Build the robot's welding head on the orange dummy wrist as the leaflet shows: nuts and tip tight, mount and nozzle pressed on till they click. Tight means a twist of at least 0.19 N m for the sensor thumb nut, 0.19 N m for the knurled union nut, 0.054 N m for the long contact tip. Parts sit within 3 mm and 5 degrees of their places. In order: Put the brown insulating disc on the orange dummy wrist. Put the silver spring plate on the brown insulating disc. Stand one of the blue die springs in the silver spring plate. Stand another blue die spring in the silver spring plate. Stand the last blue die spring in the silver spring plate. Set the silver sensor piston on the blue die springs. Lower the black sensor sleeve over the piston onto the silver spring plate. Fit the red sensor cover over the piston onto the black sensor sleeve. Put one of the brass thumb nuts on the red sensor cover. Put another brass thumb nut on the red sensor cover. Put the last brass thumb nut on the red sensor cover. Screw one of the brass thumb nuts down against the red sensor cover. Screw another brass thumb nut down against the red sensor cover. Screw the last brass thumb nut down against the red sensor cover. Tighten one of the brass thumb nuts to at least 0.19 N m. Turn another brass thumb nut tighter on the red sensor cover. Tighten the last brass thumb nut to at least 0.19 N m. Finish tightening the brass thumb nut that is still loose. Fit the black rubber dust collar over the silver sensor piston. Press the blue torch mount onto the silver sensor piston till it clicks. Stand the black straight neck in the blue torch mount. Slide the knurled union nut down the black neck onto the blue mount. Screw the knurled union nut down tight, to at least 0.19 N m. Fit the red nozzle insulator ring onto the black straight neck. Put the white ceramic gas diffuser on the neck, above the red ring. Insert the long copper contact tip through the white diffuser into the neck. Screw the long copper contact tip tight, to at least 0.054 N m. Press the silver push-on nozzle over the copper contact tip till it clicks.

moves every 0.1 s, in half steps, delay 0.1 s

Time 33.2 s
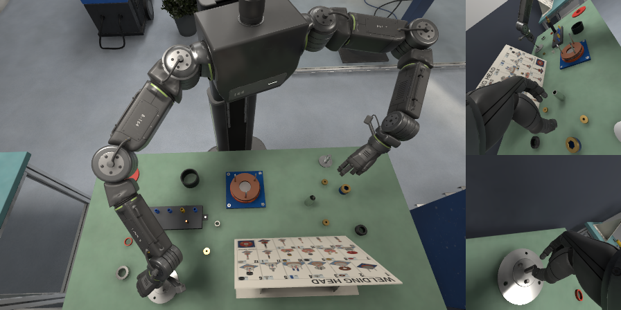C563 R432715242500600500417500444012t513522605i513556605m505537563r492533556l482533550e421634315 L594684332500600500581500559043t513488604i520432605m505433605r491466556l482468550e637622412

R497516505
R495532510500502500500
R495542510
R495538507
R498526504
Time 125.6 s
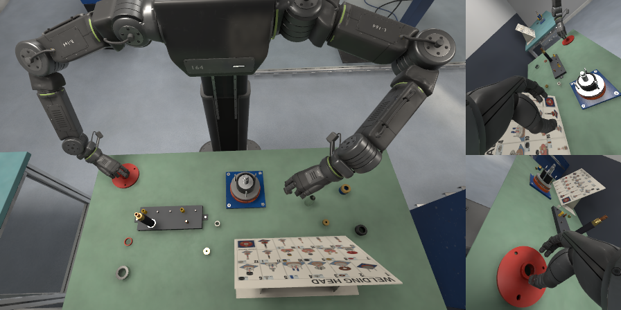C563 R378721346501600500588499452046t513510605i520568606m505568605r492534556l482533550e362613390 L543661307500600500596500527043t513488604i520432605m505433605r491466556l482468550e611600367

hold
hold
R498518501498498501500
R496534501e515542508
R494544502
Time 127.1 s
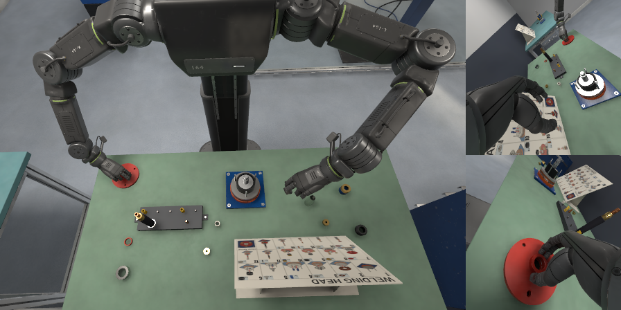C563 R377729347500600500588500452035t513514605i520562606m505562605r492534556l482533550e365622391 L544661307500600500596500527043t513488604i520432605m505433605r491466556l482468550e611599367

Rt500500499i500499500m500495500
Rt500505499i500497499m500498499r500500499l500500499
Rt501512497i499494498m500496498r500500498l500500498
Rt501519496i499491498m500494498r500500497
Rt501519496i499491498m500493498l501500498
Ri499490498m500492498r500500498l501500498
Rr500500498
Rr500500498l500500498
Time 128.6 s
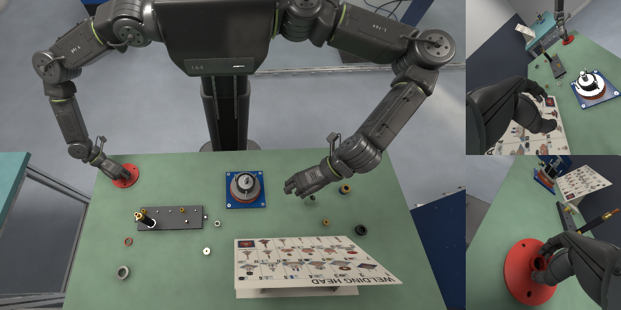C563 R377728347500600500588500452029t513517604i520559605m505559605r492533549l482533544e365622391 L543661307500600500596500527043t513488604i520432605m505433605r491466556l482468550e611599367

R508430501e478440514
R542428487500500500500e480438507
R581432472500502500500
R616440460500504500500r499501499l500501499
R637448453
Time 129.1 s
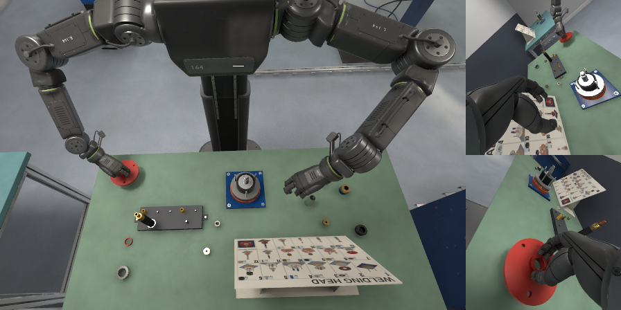C563 R384716344499600500588501452029t513517604i520559605m505559605r492534548l482534543e361611393 L543661307500600500596500527043t513488604i520432605m505433605r491466556l482468550e611599367

R645452451499506498500
R648454448499506498500
R650454447499506496500
R651454449499506496500
R652454453499506498500
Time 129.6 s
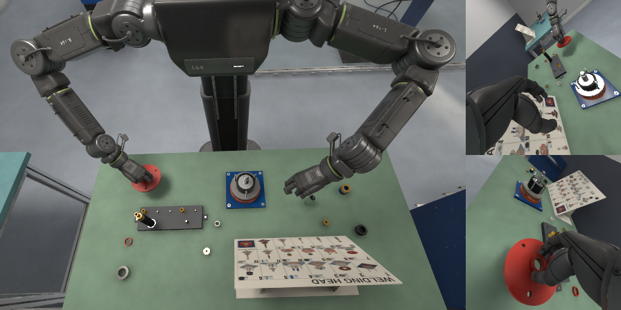C563 R412707334499600501586501449029t513517604i520559605m505559605r491535547l482535542e361610387 L544661307500600500596500527043t513488604i520432605m505433605r491466556l482468550e611599367

R651454457497508500500
R651454464497508500500
R652454471497510500500
R653454481497508500500
R654454491497508500500
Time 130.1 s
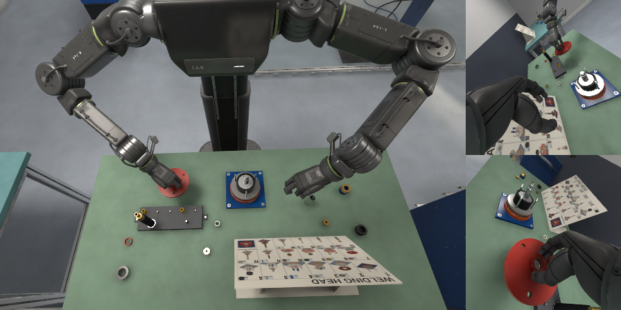C563 R443699327500600501584501446029t512517604i520559605m505559605r491535547l482535542e368626382 L544661307500600500596500527043t513488604i520432605m505433605r491466556l482468550e611599367

R653454500497508500500
R655454508497508500500
R655456514499508498500
R655454517t503518495r500501500e625584455
R655456517499506498500e634572453
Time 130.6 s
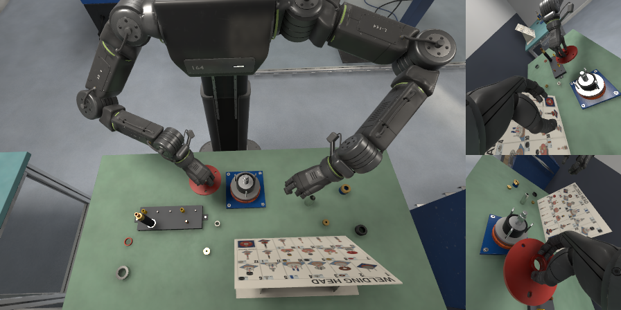C563 R473691326499600500581500442029t512517604i520559605m505559605r491535547l482535542e386647376 L544661307500600500596500527043t513488604i520432605m505433605r491466556l482468550e611599367

R653456518500506500500
R650466518500506500500
R639478517
R601508516499504498500
R556532510
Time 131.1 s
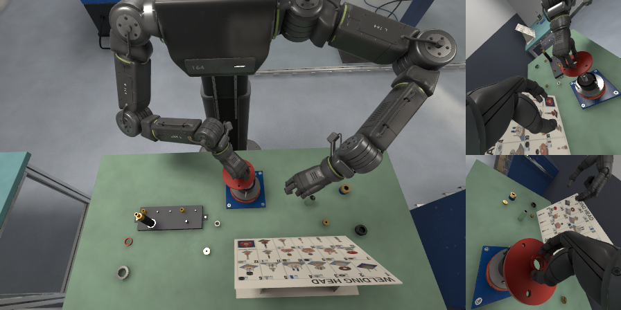C563 R503685329499600500579501439029t514518604i520559606m505559605r491536547l482535542e413659368 L544661307500600500596500527043t513488604i520432605m505433605r491466556l482468550e611599367

R521534506t500518496
hold
hold
hold
hold
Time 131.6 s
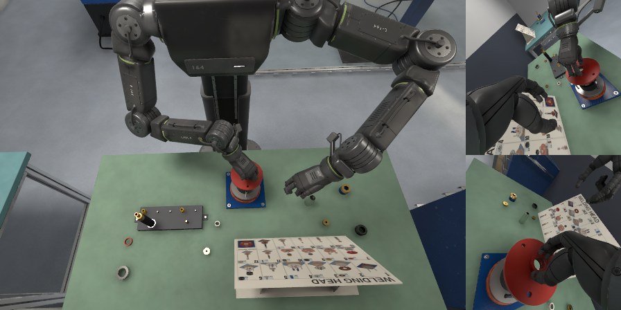C563 R508690330500600500578500438029t513517604i520559606m505559605r491536547l482535542e420661369 L544661307500600500596500527043t513488604i520432605m505433605r491466556l482468550e611599367

hold
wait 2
R496498501
hold
R496498501
hold
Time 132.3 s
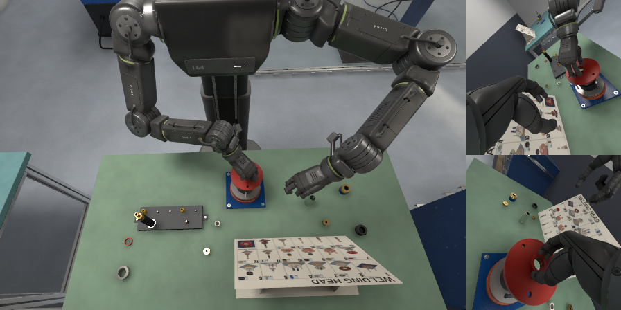C563 R508690330500600500578500438029t513517604i520559606m505559605r491536547l482535542e420661369 L544661307500600500596500527043t513488604i520432605m505433605r491466556l482468550e611599367

R497498503
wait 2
R497510503502502499500
R496522501503504497500
R496536501
R496542501
R497542503
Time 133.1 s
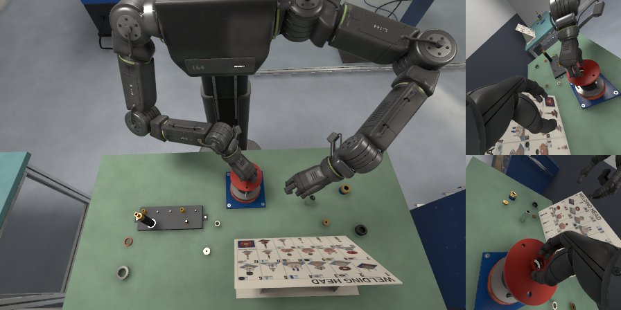C563 R507693330501600501577500437029t513517604i520559606m505559605r491536547l482535542e419662370 L544661307500600500596500527043t513488604i520432605m505433605r491466556l482468550e611599367

R497538503500500500500t502518495i498489497
R497532503
R498526501
hold
hold
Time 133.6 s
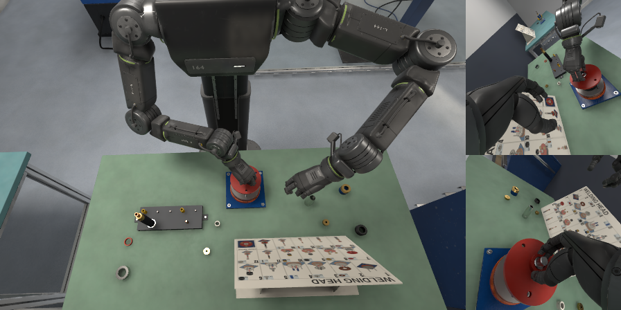C563 R507701330501600501577500437029t513517604i520559605m505559605r491536547l482535542e419662372 L544661307500600500596500527043t513488604i520432605m505433605r491466556l482468550e611599367

hold
hold
hold
R497504503
R497512503
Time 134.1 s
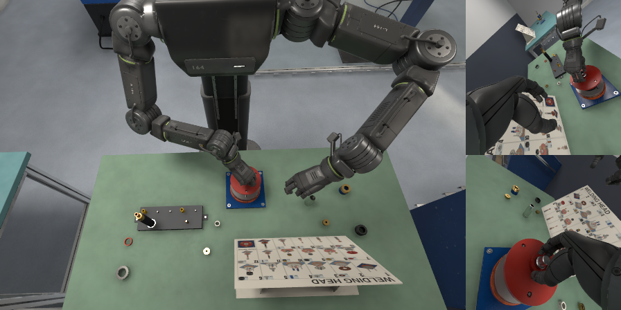C563 R507702330501600501577500437029t513517604i520559605m505559605r491536547l482535542e419662372 L544661307500600500596500527043t513488604i520432605m505433605r491466556l482468550e611599367

R497516503
R498518501
hold
hold
hold
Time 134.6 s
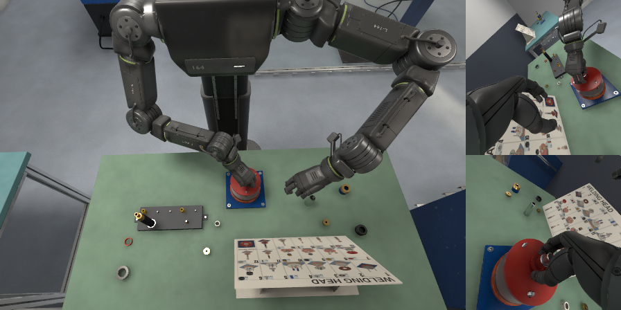C563 R507706330501600501577500437029t513517604i520559605m505559605r491536547l482535542e419662373 L544661307500600500596500527043t513488604i520432605m505433605r491466556l482468550e611599367

hold
R498500504t502514497i499492498m500494498
Rt501505499i500497499m500498499
Rt500499500i500501500m500501500
Rt500499500i500501500m500501500
Rt500498500i500502500m500501500
R498498501t500498500i500502500m500502500
Rt500495500i500506500m500506500r500499501l500499501
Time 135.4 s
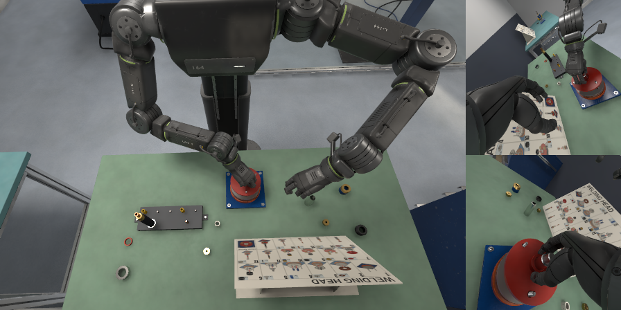C563 R507706330501600501577500437033t512515604i520561605m505561605r491536547l482535542e419662373 L544661307500600500596500527043t513488604i520432605m505433605r491466556l482468550e611599367

Ri500506500m500507500
Rm500505500r500499505l501498504
Rt500499500r500499504
Rl501499505
Rr500499503
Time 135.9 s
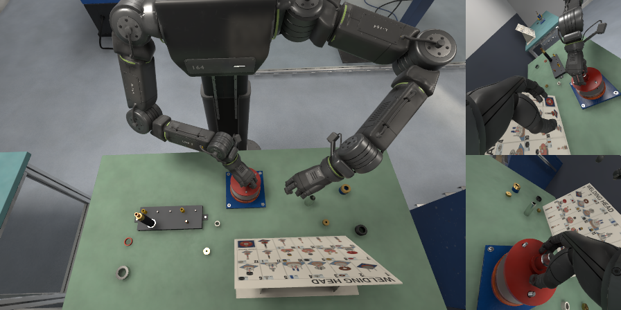C563 R507706330501600501577500437044t512511604i520567605m505568605r491534551l482533546e419662373 L544661307500600500596500527043t513488604i520432605m505433605r491466556l482468550e611599367

hold
Rl500500501
Rr500500502l500500501
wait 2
R497478503 L513518497500494500500t500499500i500501500
R497454503 L532542491500486500500t500494500i500503500m500502500r500500499l500500499
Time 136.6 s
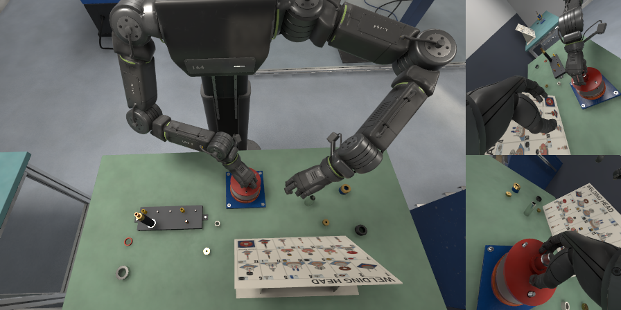C563 R507706330501600501577500437044t512511604i520567605m505568605r492533555l482533550e419662373 L544661307500600500596500527043t513488604i520432605m505433605r491466556l482468550e611599367

R497432500 L558574484500474500500t500498501i500502500r500500499l501500500
R494422500 L577598479500466500500t500497500i500502500
R477416498500496500500 L590614475499462498500t500501500m500501500r500500501
R453418498500492500500e455478470 L597622472499460498500
R414438495500484500500 L599624470497458497500
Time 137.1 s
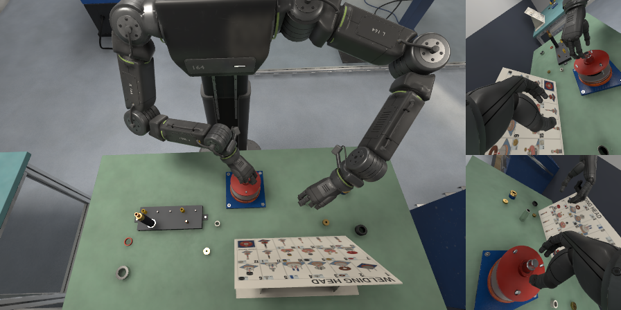C563 R505692329501600501578500437044t512511604i520567605m505568605r492533555l482533550e418662370 L557678302499600501589501545037t513485604i520435606m505435605r491466556l483468550e612603369

R378462494500478500500 L600626472497456497500
R353480492500474500500 L600626472497456497500
R343486493500472500500 L600626472497456497500
R339490491500472500500 L594628474497460497500e463576479
R339492491501472502500 L581626477497466497500
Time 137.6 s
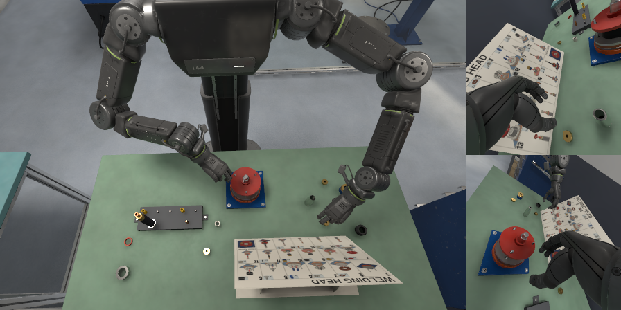C563 R481686328501600501586500450044t512511604i520567605m505568605r492533555l482533550e396651369 L576703296499600500573501569038t513486604i520435606m505435605r491466556l483468550e609613368

R338492490501472502500 L555612487499476498500
R338492490500474500500 L529592494
R338490490500474500500 L511562501
R345490489497476500500
R367492490497480500500
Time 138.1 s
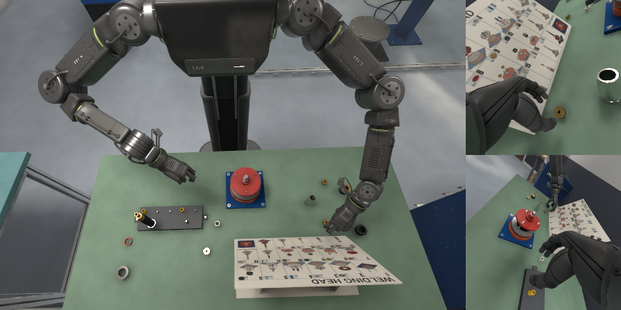C563 R450684326500600501595500468044t512511604i520567605m505568605r492533555l482533550e371628374 L585722293499600500563500577038t513486604i520435606m505435605r491466556l483468550e600628365

R396492492499484498500
R432496495500490500500 L498500501499500498500
hold
hold
hold
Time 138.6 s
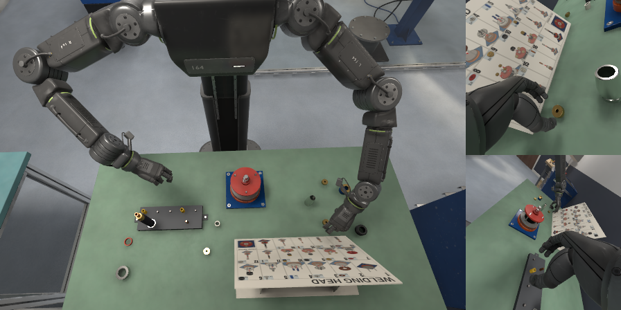C563 R433683325500600500597500476044t512511604i520567605m505568605r492533555l482533550e363613379 L585723293500600500563500578038t513486604i520435606m505435605r491466556l483468550e599629365

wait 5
R503500503
hold
hold
hold
hold
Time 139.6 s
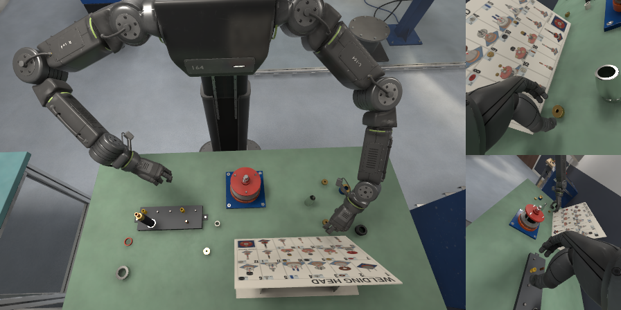C563 R433683325500600500597500476044t512511604i520567605m505568605r492533555l482533550e363613379 L585723293500600500563500577038t513486604i520435606m505435605r491466556l483468550e599629365

L495516507
L492532512502498499500
L492542512
L497540508
L498528504
L500516503
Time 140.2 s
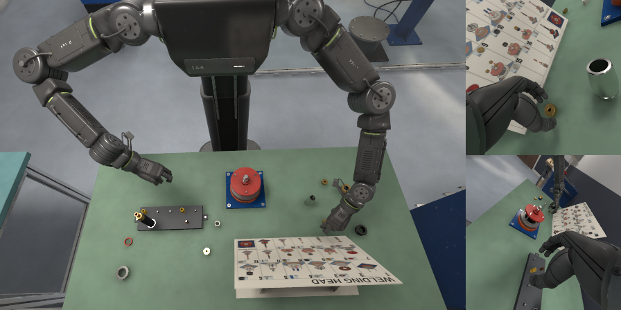C563 R433683325500600500597500476044t512511604i520567605m505568605r492533555l482533550e363613379 L584728295500600500563500578038t513486604i520435606m505435605r491466556l483468550e596633364

hold
Lt500498500i500503500m500502500
Lt500496500i500505500m500504500
Lt500496500i500505500m500504500
Lt500496500i500506500m500504500
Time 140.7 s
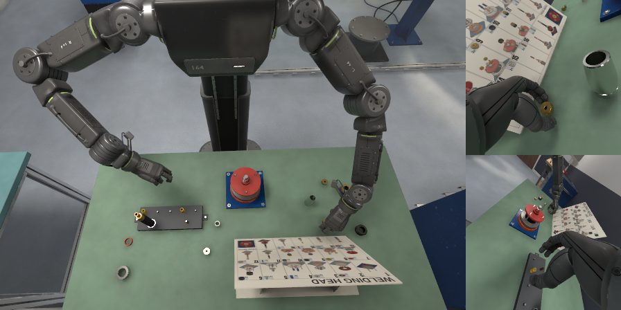C563 R433683325500600500597500476044t512511604i520567605m505568605r492533555l482533550e363613379 L584730295500600500563499578034t513484604i520438606m505437605r491466556l483468550e594635364

Lt500496500i500506500m500504500
Lt500496500i500506500m500504500
Lt500496500i500506500m500504500
Lt500496500i500506500m500504500
Lt500501500i500501499m500504500
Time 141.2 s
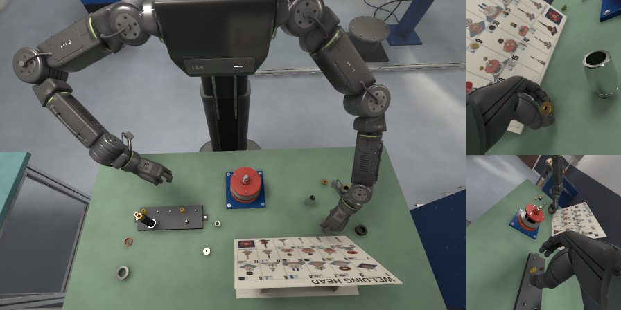C563 R433684325500600500597500476044t512511604i520567605m505568605r492533555l482533550e363613379 L584731295501600500563499578022t513479604i520446606m505443605r491466556l483468550e594635364

Lm500504500
Lm500504500
Lt500495499i499502500m500500499r500500499
Lt501489498i499505499m500502499r500500498l500499499
Lt501486497i499506499m500503498r500500497l500500498
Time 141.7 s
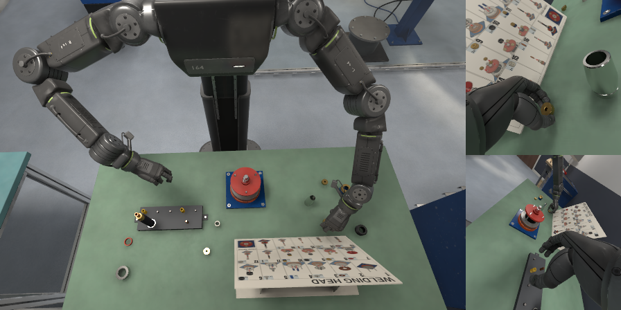C563 R433684325500600500597500476044t512511604i520567605m505568605r492533555l482533550e363613379 L584730295501600500563499578021t513480605i520447605m505447605r491466556l483468550e594635364

Lt501489497
Li499507498m500505498r500500497l501500498
Lt501490498l501500498
Lr500500498
Lr500500498l500500498
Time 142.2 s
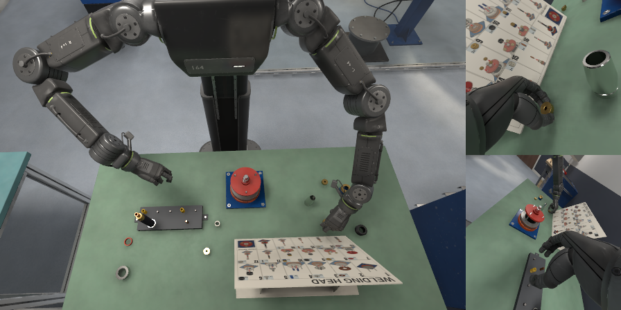C563 R433684325500600500597500476044t512511604i520567605m505568605r492533555l482533550e363613379 L584731295501600500563499578018t513478604i520447605m505447605r492466552l483467547e594635364

hold
Lr500500498l500500498
L500496503
L498482501
L498464501m500504499r500499498l500499499
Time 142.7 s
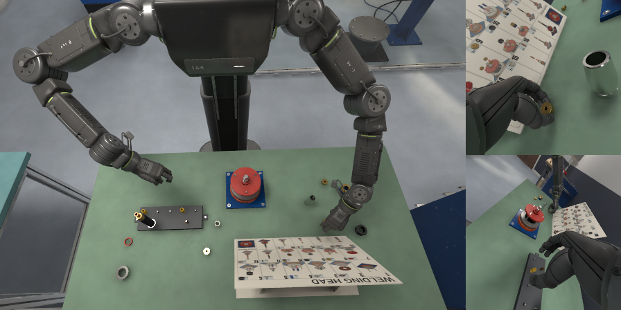C563 R433684325500600500597500476044t512511604i520567605m505568605r492533555l482533550e363613379 L584730295501600500563499578018t512478605i520448605m505447605r492467549l482467544e594635364

L498444501
L491432502e544440505
L458426497e539432493
L418430497t501487497i499507498m500505498r500499499l500499499e529426475
L391440496t501486496i499508498m500506498e513430457
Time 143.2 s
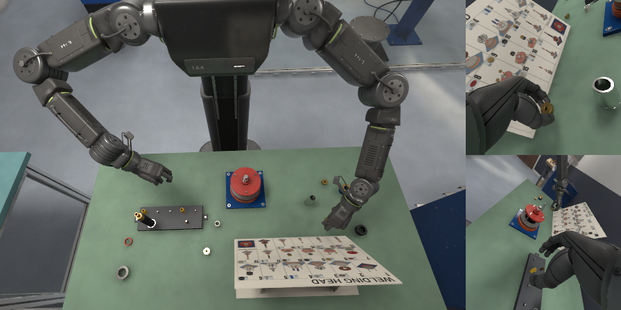C563 R433683325500600500597500476044t512511604i520567605m505568605r492533555l482533550e363613379 L581719294501600500563499578018t512478605i520448605m505447605r492466548l482466544e601626365

L383450496t501485496e496428435
L390460498i498508497m499506497r499499500e483430425
L409468502501500504500e485456449
L427474508t502486496e494488484
L440478510e501514510
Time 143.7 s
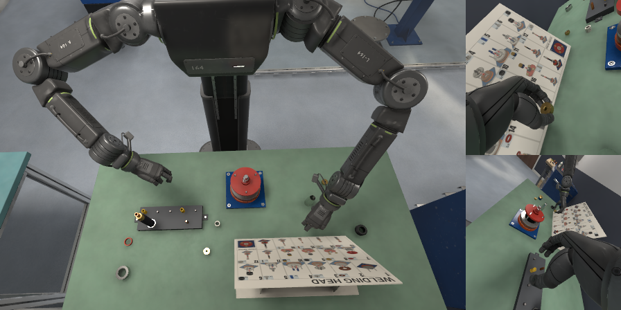C563 R433684325500600500597500476044t512511604i520567605m505568605r492533555l482533550e363613379 L560711293501600500563500578018t512478604i520448605m505447605r491464547l482465543e601613354

L447480509t502490497i499506498m500504499e502522514
L448480508e499522511
L437478510e496526511
L411468519t501490498e494532511
L384458534e489538512
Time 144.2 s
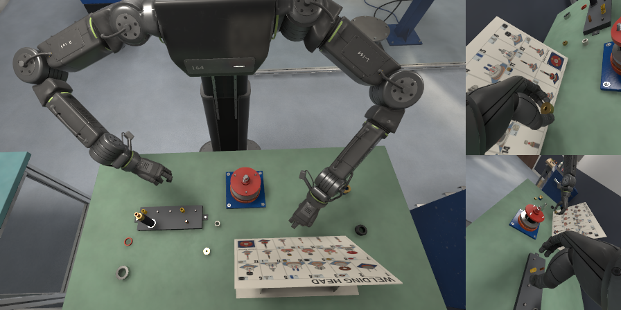C563 R433683325500600500597500476044t512511604i520567605m505568605r492533555l482533550e363613379 L549707295500600501563500578018t512478604i520448605m505447605r491464547l482465543e601616356

L370452552e487540509
L368448567t501487497i499507498e481540506
L371448577t501485496i499508498m500505498e479540503
L375452585e472544498
L380462588i499509497m500506498e464548492
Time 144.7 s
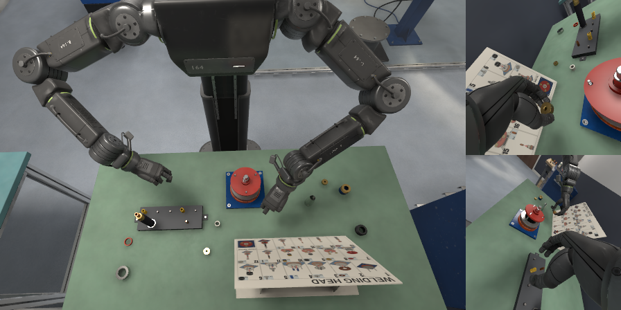C563 R433683325500600500597500476044t512511604i520567605m505568605r492533555l482533550e363613379 L523698306500600501563499578018t512478604i520448605m505447605r491464547l482465543e599623358

L396482579
L431514555
L464534531500500500500
L486532515t502487497i499507498m500505498
Lt502490497i499506498m500504498
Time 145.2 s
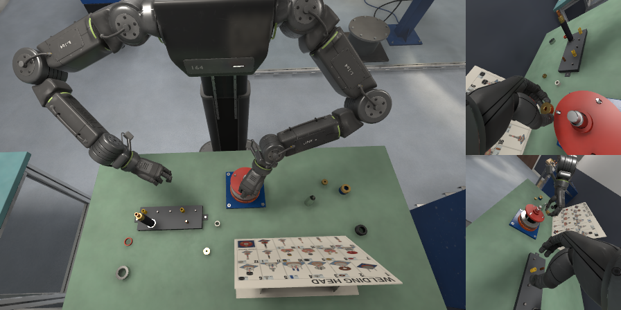C563 R433684325500600500597500476044t512511604i520567605m505568605r492533555l482533550e363613379 L508698318500600500562500578017t512478604i520448605m505447605r491464547l482465543e592633358

hold
hold
L501500502t502489498
hold
hold
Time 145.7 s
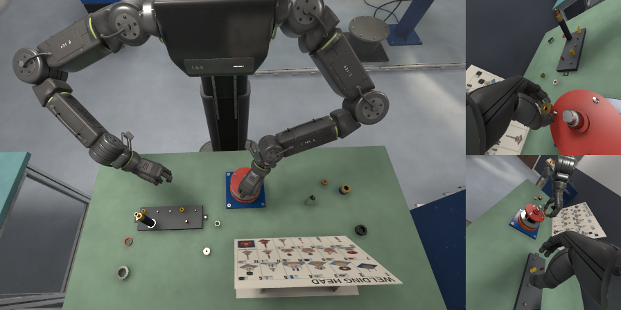C563 R433684325500600500597500476044t512511604i520567605m505568605r492533555l482533550e363613379 L507700318500600500562500578018t512478604i521448605m505447605r491464547l482465543e591634358

hold
L503498500
hold
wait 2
L500508500
L497516500
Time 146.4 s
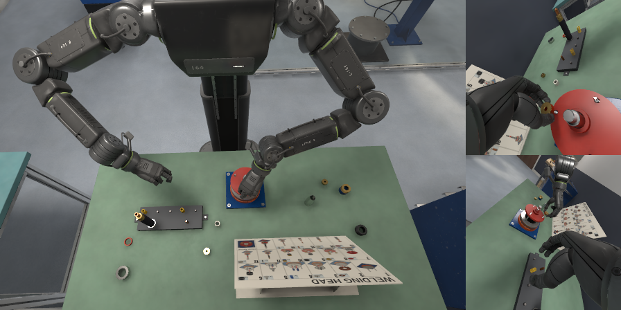C563 R433684325500600500597500476044t512511604i520567605m505568605r492533555l482533550e363613379 L508700318500600500563500578018t512478605i521448605m505447605r491464547l482465543e591634358

L498524501
L498524501
L500518503500506500500
L501512502500512500500
L501506502500520500500m500503499
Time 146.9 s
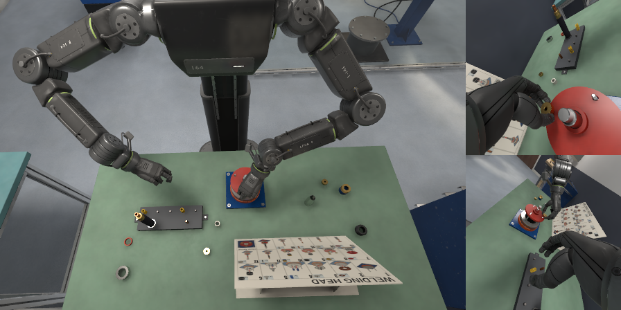C563 R433684325500600500597500476044t512511604i520567605m505568605r492533555l482533550e363613379 L507704318500600501564499577018t513478605i521448605m505447605r491464547l482465543e590636358

L501500502500528500500
L501500502500532500500
L501500502501534502500t500487497i498508498m500504499
L501500502501534502500t500489497i498507498m500503499
L501500502500534500500t500488497i498508497
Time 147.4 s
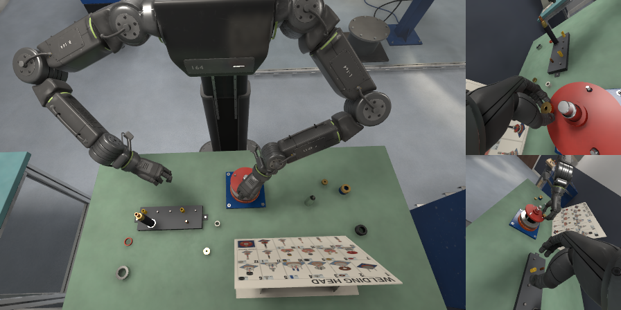C563 R433684325500600500597500476044t512511604i520567605m505568605r492533555l482533550e363614379 L507704318500600501577499563018t513478605i520448605m505448605r491464547l482465543e591632355

L503500500500532500500t500486496i498509497m500504499
L501500502500534500500t500485496e492462460
L501500502500534500500m500505498
L501500502500534500500i499510497
L501500502500534500500
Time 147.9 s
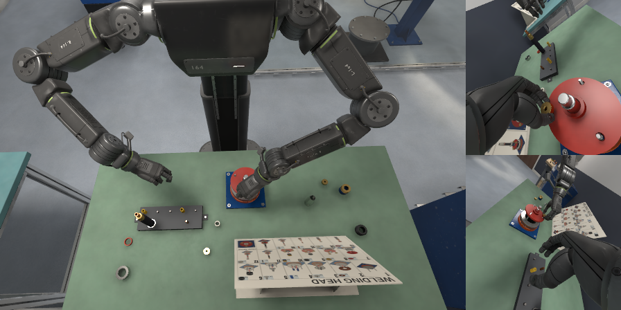C563 R433684325500600500597500476044t512511604i520567605m505568605r492533555l482533550e363613379 L507704318500600501590500544018t513478605i519448605m505448605r491464547l482465543e590625349

L501500502500534500500
L501500502500534500500
L501500502500534500500
L503500500502532499500e464444446
L503498500502528499500
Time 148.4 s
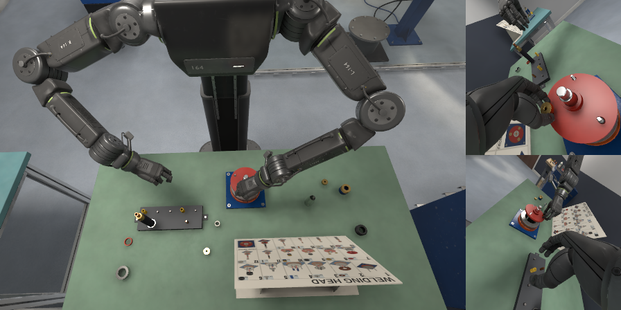C563 R433684325500600500597500476044t512511604i520567605m505568605r492533555l482533550e363613379 L507704318500600501598500521017t513478605i520448605m505448605r491464547l482465543e587616340

Le475472471
L503500500500510500500
hold
hold
hold
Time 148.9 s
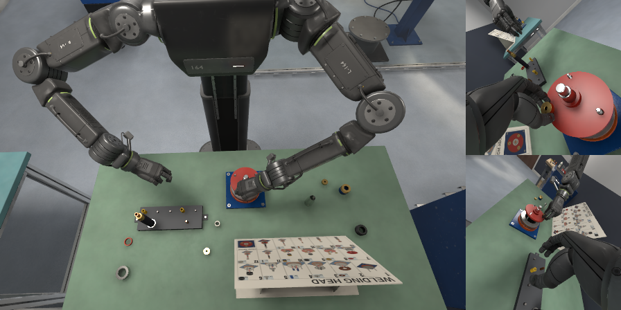C563 R433684325500600500597500476044t512511604i520567605m505568605r492533555l482533550e363613379 L507704318500600501599500511017t513478605i520448606m505448605r491464547l482465543e583610334

L501500502t499486496m501504499
Lt499489497i498508497m500503499
Lt500496499i499503499m500501499
Lt500501500i500499500m499500500
Lt500501500i500499500m500499500
Lt500502500i500498500m500498500
Lt500502500i500498500m500497500
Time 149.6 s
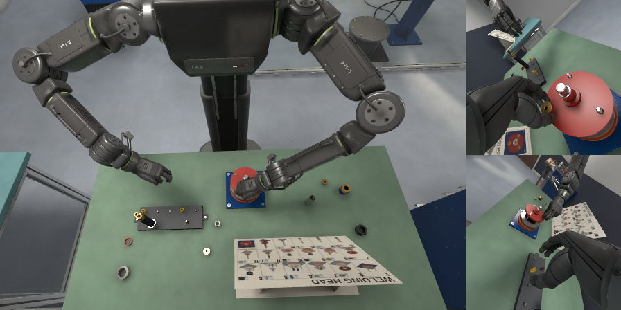C563 R433684325500600500597500476044t512511604i520567605m505568605r492533555l482533550e363613379 L507704318500600501599500511021t514479605i520445606m505446605r491464547l482465543e582610334

Lt500505500i500493500m500494500r500501501l500500501
Lt499506500i500491500m500492500r501502503l501502502
Lt499504500i500493500r500501505l500502504
Ll500501503
Lr500500502l500500502
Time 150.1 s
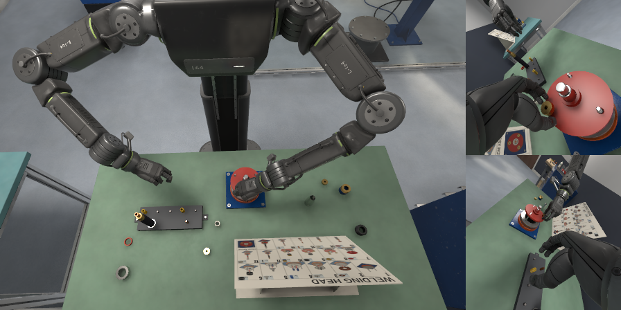C563 R433684325500600500597500476044t512511604i520567605m505568605r492533555l482533550e363613379 L507704318500600501599499511036t513485605i520436606m505437605r492466551l482467546e583610334

Lr500500502l501500501
Li499501500l501500501
Lr500500502l500500501
Lr500500502l500500501
Ll500500501
Ll500500501
Lr500500501l500500501
Ll501500501
Ll501500501
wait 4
L500476506e511496506
L502454506t500501500i500499500m500498500e527490516
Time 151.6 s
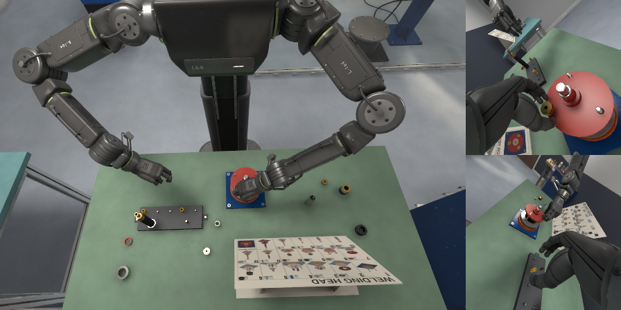C563 R433684325500600500597500476044t512511604i520567605m505568605r492533555l482533550e363613379 L507704318500600501599499511036t513485605i519437606m505437605r492466556l482467550e583610334

L517434507e542474524
L539432511
L577458518500502500500e568474555
L610494526500504500500e580490577
L635520534500504500500
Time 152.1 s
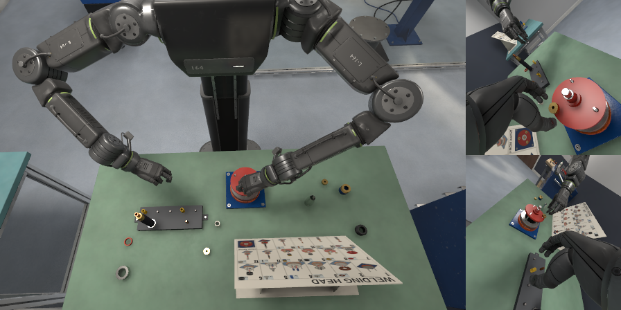C563 R433684325500600500597500476044t512511604i520567605m505568605r492533555l482533550e363613379 L512694319501600501599499511038t513486605i519436606m505435605r492466556l482467550e591606340

L645534536500506500500
L649538538
L649540538500506500500
L652540538
L651538536498506501500
